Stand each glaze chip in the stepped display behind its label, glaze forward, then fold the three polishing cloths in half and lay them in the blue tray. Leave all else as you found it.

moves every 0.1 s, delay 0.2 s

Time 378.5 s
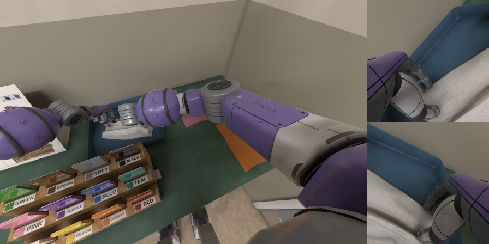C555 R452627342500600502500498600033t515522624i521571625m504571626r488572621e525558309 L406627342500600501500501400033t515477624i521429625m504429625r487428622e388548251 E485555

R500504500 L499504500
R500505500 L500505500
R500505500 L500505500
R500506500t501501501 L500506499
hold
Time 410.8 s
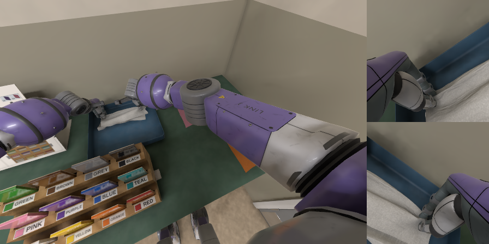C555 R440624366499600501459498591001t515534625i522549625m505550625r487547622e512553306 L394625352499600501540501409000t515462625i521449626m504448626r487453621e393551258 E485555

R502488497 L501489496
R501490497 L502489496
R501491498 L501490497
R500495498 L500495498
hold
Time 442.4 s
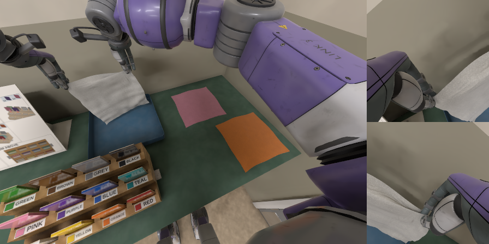C555 R444567361500600499459501591000t516544622i521557624m504556624r487553622e527521317 L396567340501600499541499409000t513462625i521451625m504452625r488453621e382529247 E485555

hold
hold
hold
hold
hold
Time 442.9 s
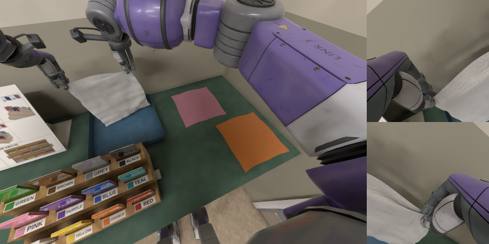C555 R444567361500600500459500591000t516544622i521557624m504556624r487553622e527521317 L397567340500600499541499409000t513462625i521451625m504452625r488453621e382529247 E485555

hold
hold
hold
hold
hold
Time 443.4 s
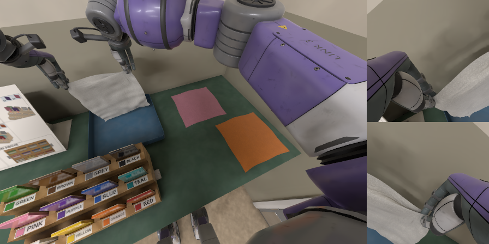C555 R444567361500600500459500591000t516544622i521557624m504556624r487553622e527521317 L397567340500600499541499409000t513462625i521451625m504452625r488453621e382529247 E485555

hold
hold
hold
hold
hold
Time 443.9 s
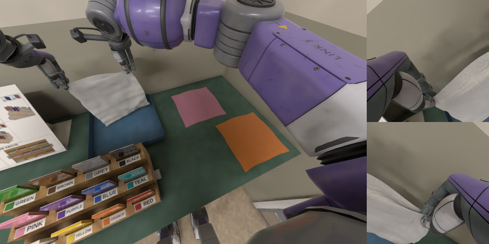C555 R444567361500600500459500591000t516544622i521557624m504556624r487553622e527521317 L396567340500600499541499409000t513462625i521451625m504452625r488453621e382529246 E485555

hold
hold
hold
hold
hold
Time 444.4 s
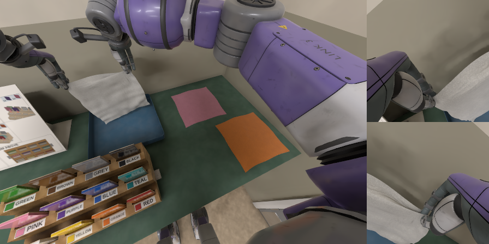C555 R444567361500600500459500591000t516544622i521557624m504556624r487553622e527521317 L397567340500600499541499409000t513462625i521451625m504452625r488453621e382529246 E485555

hold
hold
hold
hold
hold
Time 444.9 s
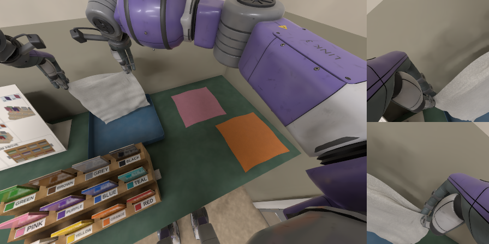C555 R444567361500600500459500591000t516544622i521557624m504556624r487553622e527521317 L397567340500600499541499409000t513462625i521451625m504452625r488453621e382529247 E485555

hold
hold
hold
hold
hold
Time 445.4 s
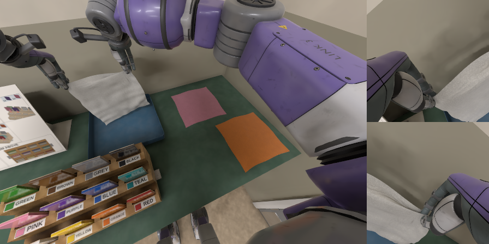C555 R444567361500600500459500591000t516544622i521557624m504556624r487553622e527521317 L397567340500600499541499409000t513462625i521451625m504452625r488453621e382529247 E485555

hold
hold
hold
hold
hold
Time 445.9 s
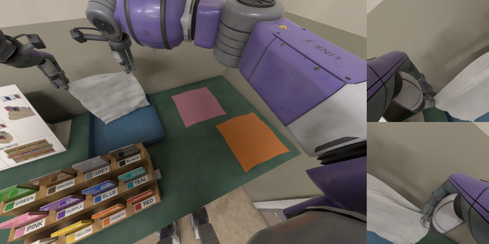C555 R444567361500600500459500591000t516544622i521557624m504556624r487553622e527521317 L397567340500600499541499409000t513462625i521451625m504452625r488453621e382529247 E485555

hold
hold
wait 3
R498503505 L498500505
R496506509 L496500510
R495507511 L494500512501500500500
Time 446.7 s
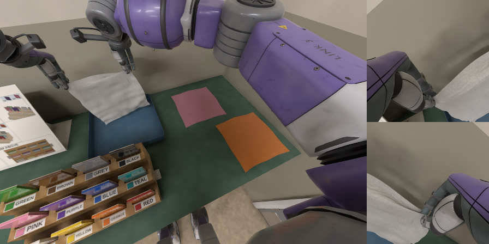C555 R444567362500600500459500591000t516544622i521557624m504556624r487553622e527521317 L396567340500600499541499409000t513462625i521451625m504452625r488453621e382529247 E485555

R495507511 L494499512
R494507510 L494499512
R495507511 L494499512
R495508511 L495500512
R495508511 L495501512
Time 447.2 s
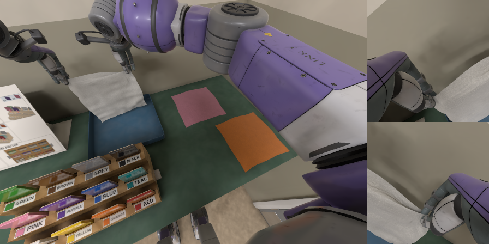C555 R441571367500600500459501591000t516544622i521557624m504556624r487553622e522524315 L393567347500600500541500409000t513462625i521451625m504452625r488453621e384529251 E485555

R494507511m500498499 L495502512
R494507511 L494504512
R495507511 L495506511e505499508
R495507511 L495507510
R494507511501500501500 L496507509501500501500
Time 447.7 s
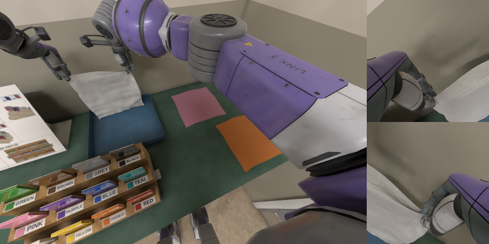C555 R439575374500600499459501591000t516544622i521557624m504556624r487553622e514526312 L390568354501600500541500409000t513462625i521451625m504452625r488453621e388530257 E485555

R495507510 L497509506
R498509506 L500510501
R500511500 L502510495
R503510495 L504508491
R505508491 L505506489
